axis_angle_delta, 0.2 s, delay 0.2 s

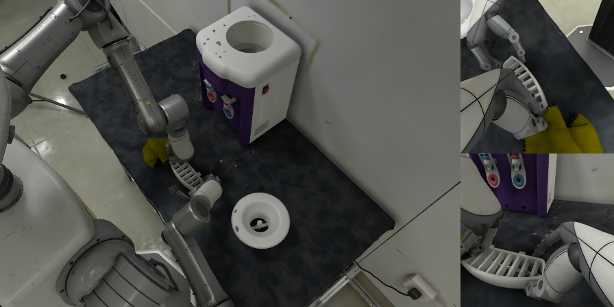R 442 -25 30, 11 56 -82, 98 -19 0, 39, tips 14 22 134, 24 77 136, 7 77 136, -12 71 131. L 455 111 59, -1 50 -86, 16 85 50, 0, tips 16 -37 135, 24 -53 135, 7 -54 137, -11 -51 131. Base. Camera 100 -424 1088, 41 32 -85, 64 -77 1

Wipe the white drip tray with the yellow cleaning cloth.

right position: 0.0 0.0 0.0; gripper: 2.4; thumb: 0.0 1.8 -0.4; index: -0.1 -1.0 -0.2; middle: 0.0 -0.6 -0.2; ring: 0.0 0.0 0.0
left position: 0.1 -0.2 -0.1; rotation: -0.64 0.74 -0.21 0.1; thumb: 0.2 -2.1 -0.7; index: -0.3 1.2 -0.5; middle: -0.1 0.8 -0.4; ring: 0.0 0.0 0.1
base: 0.0 0.0 0.0
